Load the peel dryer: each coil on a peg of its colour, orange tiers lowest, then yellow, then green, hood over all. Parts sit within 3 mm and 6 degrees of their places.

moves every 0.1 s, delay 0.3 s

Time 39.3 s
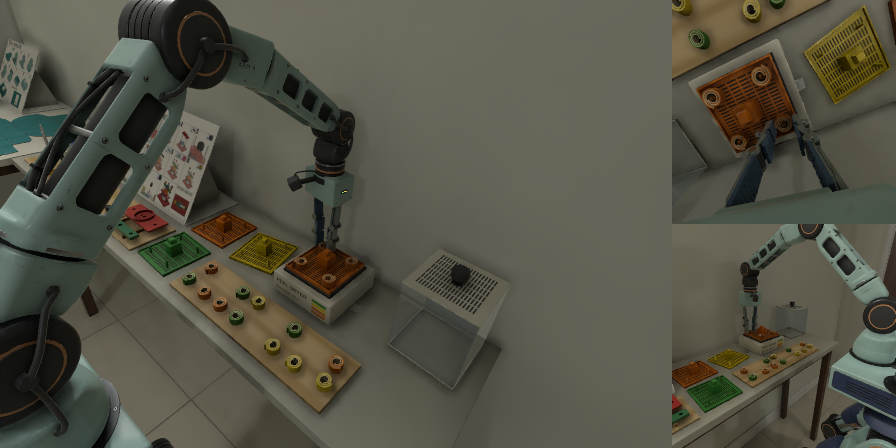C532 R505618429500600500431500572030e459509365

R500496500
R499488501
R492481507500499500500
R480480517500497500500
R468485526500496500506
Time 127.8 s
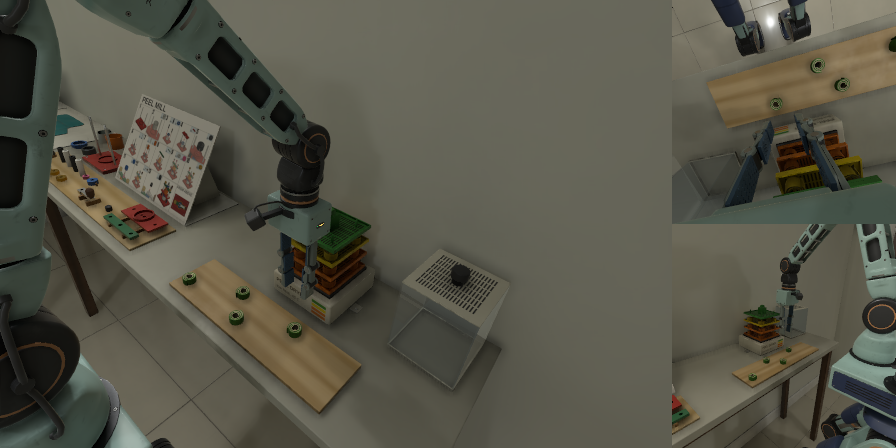C532 R492614383500600500422500562039e445488335

R500509498
R500503499
R500500500
hold
hold
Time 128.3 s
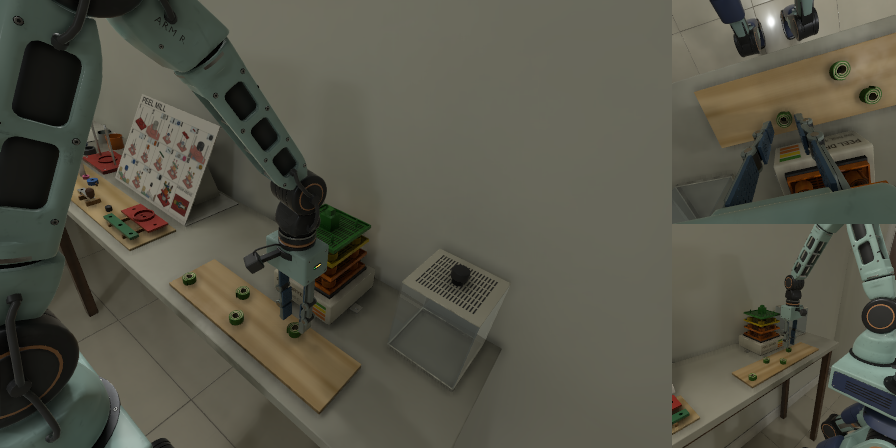C532 R493629378500600500422499562039e451491341

hold
R500504500
R500509500
R500512500
R500511500
R500507500
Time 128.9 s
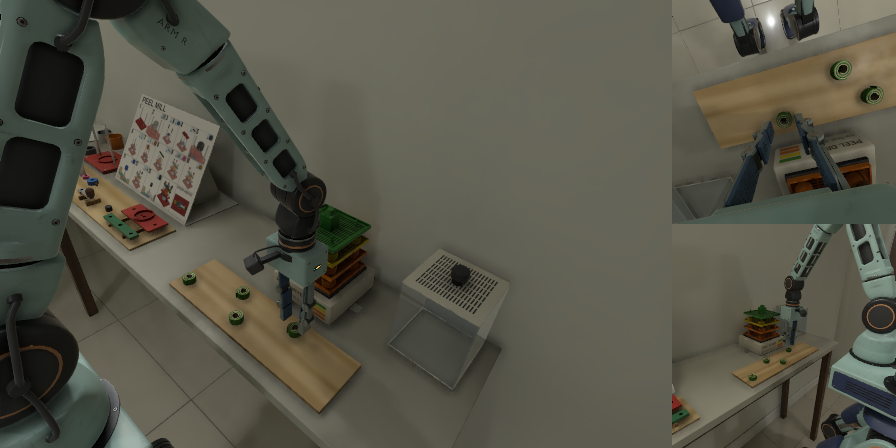C532 R492630378500600500422500562039e451492342

R500504500e499502506
Re497501504
hold
hold
R500500500500500500489
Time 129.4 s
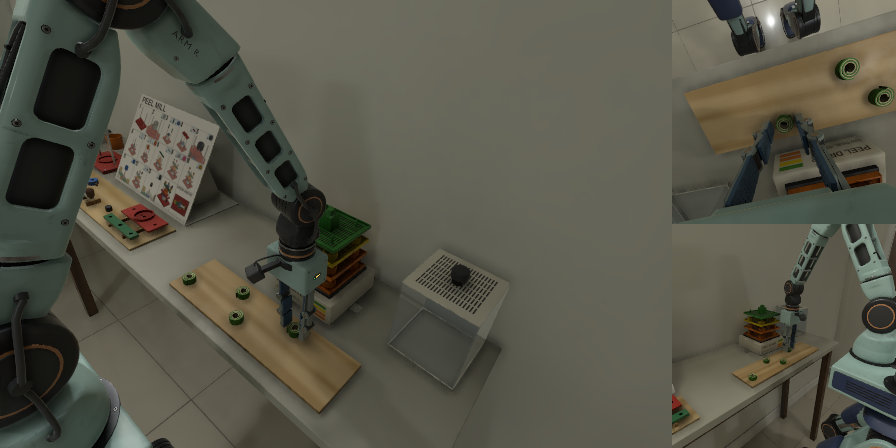C532 R492634378500600501421499562039e452493345

hold
hold
hold
R500500500500500500497
hold
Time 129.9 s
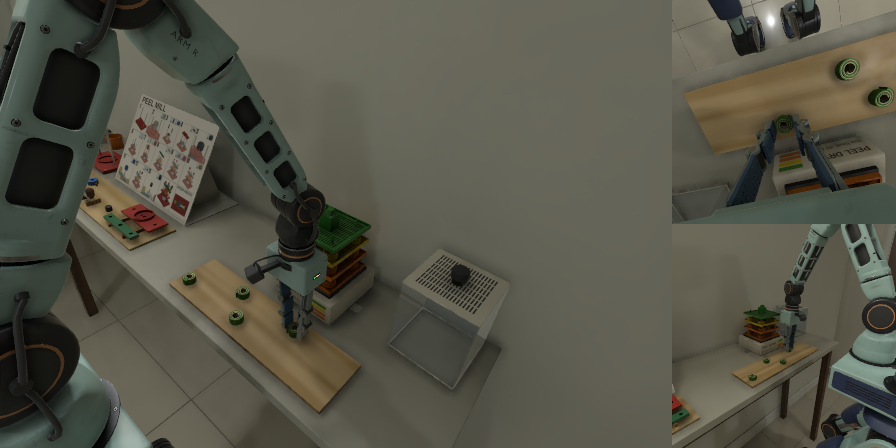C532 R492634378500600501422499562030e452494345

hold
R500492500
R500481500
R502467501
R504457502
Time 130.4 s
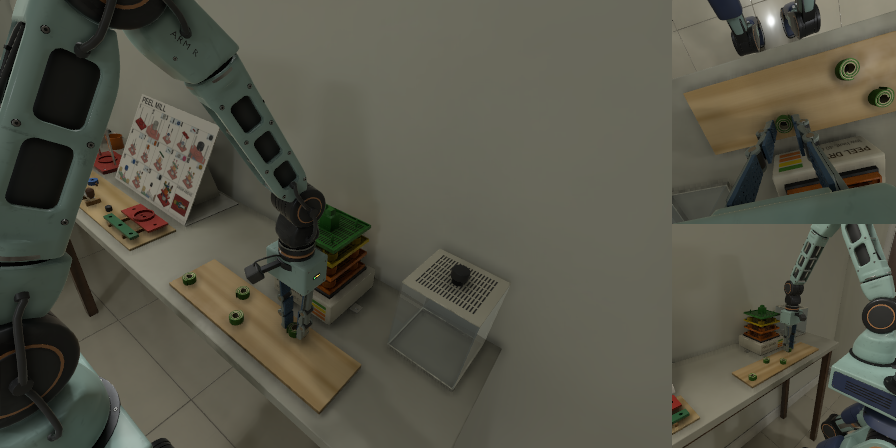C532 R492634378500600500422499562030e452494345

R508451504
R512447505
R516448508
R519451510
R524452515
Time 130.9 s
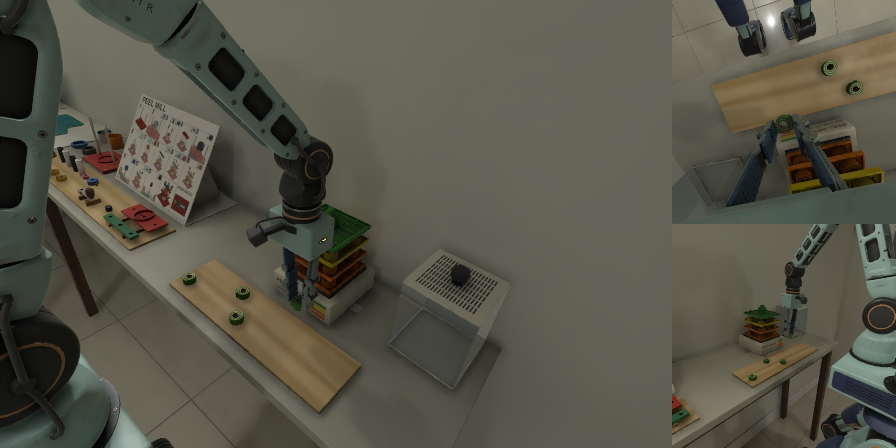C532 R495612379500600501422500562030e445488335

R527456518500499500500
R529463525
R531468532
R529479539
R527490544
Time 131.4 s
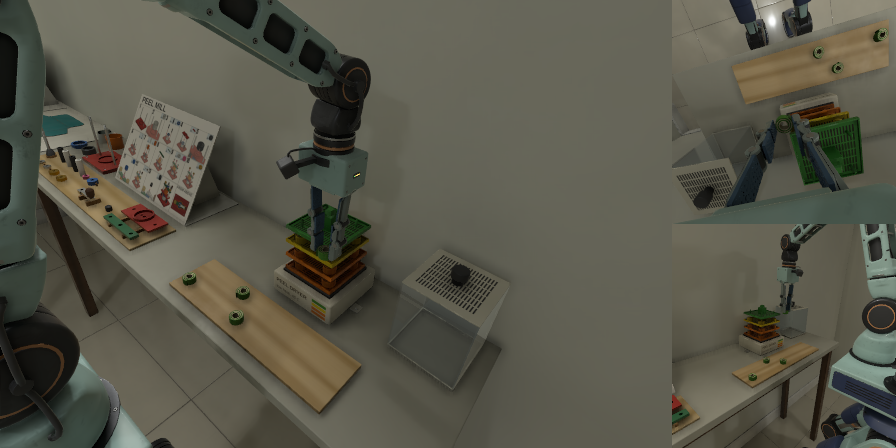C532 R508585388500600501421500561030e445487333

R521502547
R514512545500500500500
R507514534
R503513520
R500507508
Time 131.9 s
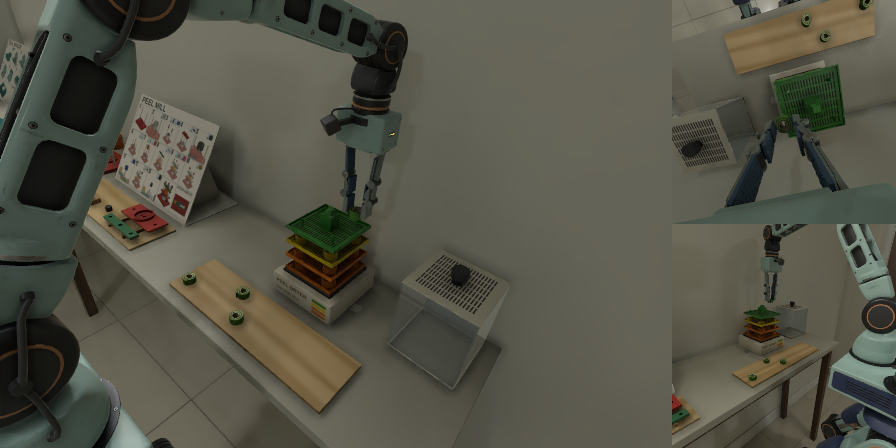C532 R520580408499600500421500562030e455496348

hold
R500501501
hold
hold
hold
R500505500
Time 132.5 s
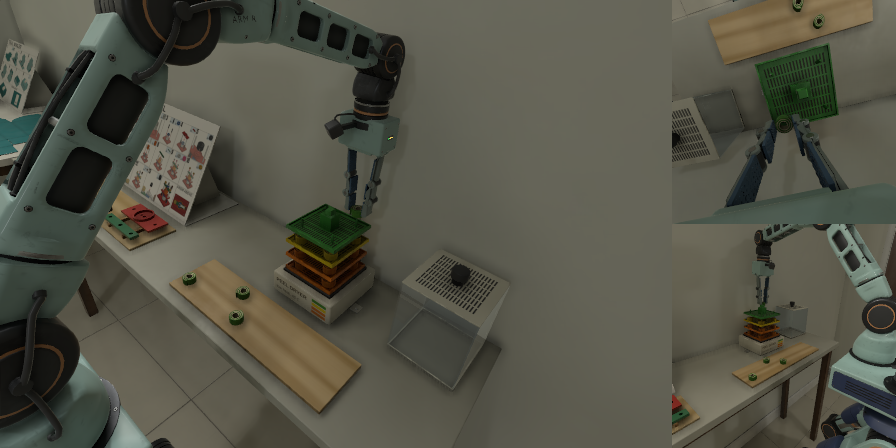C532 R521584416500600500421500562030e459502355

R500510500
R500514500
R500514500
R500512500
R500508500
R500505500
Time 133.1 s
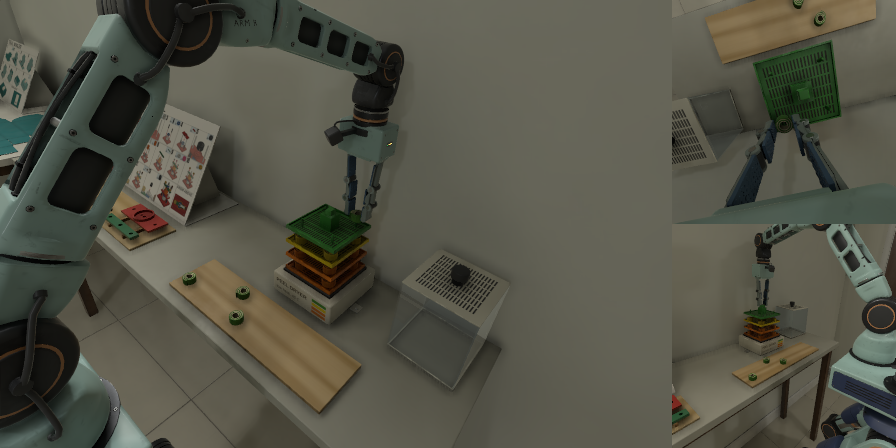C532 R521588416500600500421500562030e460502356

hold
hold
hold
R500500500500500500509
hold
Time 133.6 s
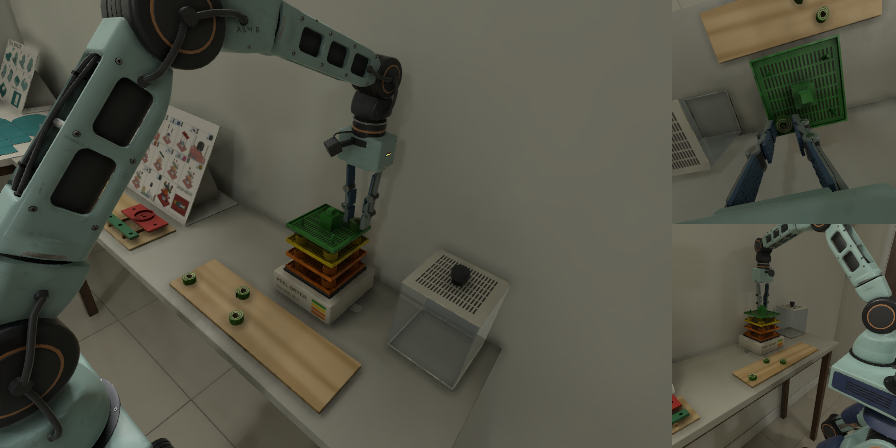C532 R521592416500600500421499562030e460503356

hold
hold
R500495500
R500487500
R497475497
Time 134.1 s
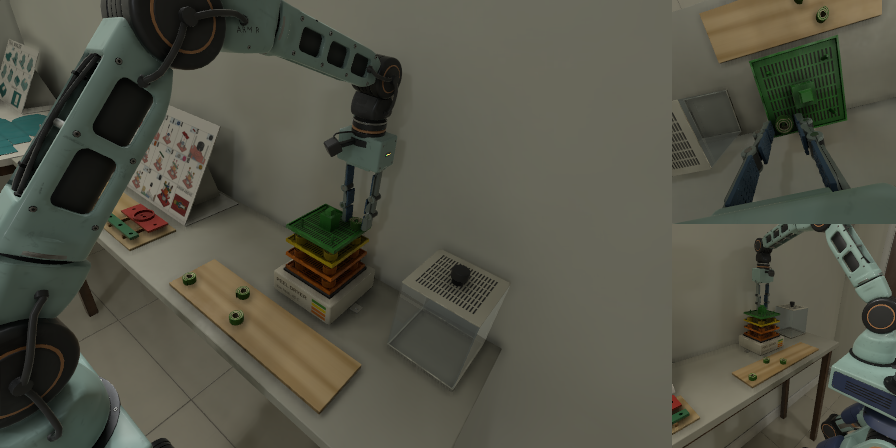C532 R521592416500600500421499562039e460503356

R492465493
R483466488
R473477482
R464493479
R456507478
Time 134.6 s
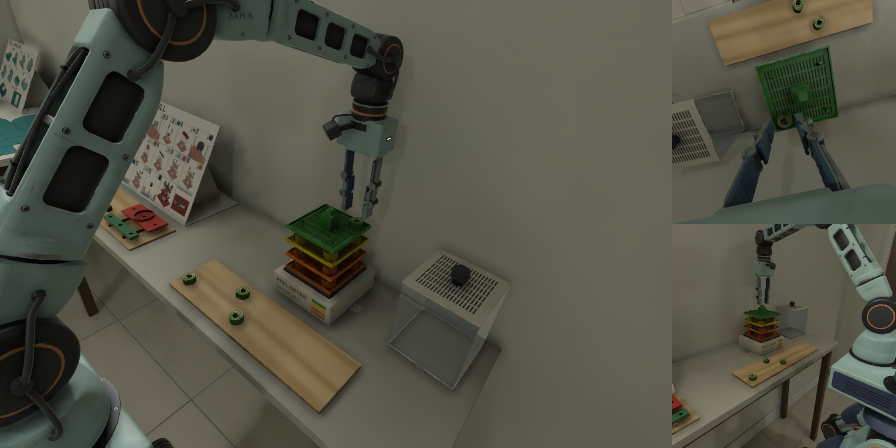C532 R519580414500600501421500562039e456498351

R453520481
R454527485
R456532489
R457536492
R460538496
